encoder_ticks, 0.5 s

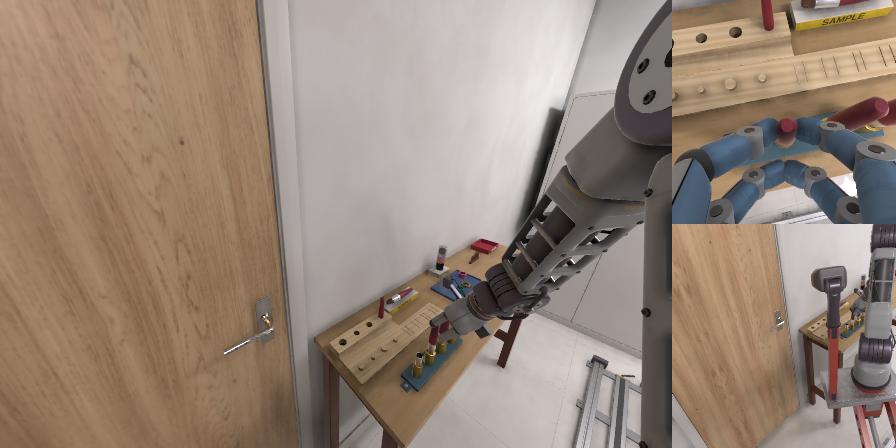R joints 20 20 130 70 23 -23, 751 -84 145, 45 22 -86, 47 -88 2, 8, tips 19 -9 145, 18 14 145, -18 4 145, -18 -4 145. Torso joints 463. Base. Camera 279 191 617, 94 1 -34, 1 -100 0
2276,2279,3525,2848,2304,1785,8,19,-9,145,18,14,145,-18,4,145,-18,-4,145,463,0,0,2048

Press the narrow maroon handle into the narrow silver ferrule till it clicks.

2276,2290,3527,2876,2300,1754,9,19,-10,145,18,14,146,-18,6,145,-18,-5,145,463,0,0,2048
